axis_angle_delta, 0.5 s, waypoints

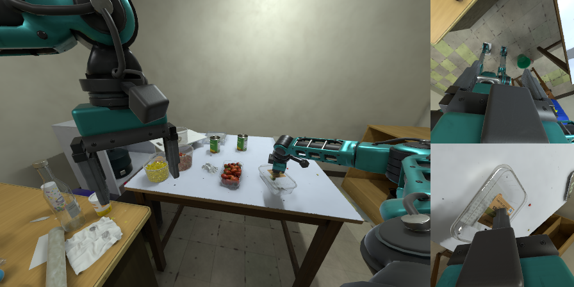R 425 -629 79, 27 -43 -86, 47 -72 51, 0. L 340 -62 333, 0 0 -100, 0 -100 0, 94. Camera 115 -51 484, 75 -52 -41, -57 -82 0

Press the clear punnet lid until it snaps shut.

right position: -0.1 0.1 0.7; rotation: 0.55 0.81 0.18 0.5
left position: 0.1 -0.1 0.0; rotation: 0.56 0.83 -0.10 0.1
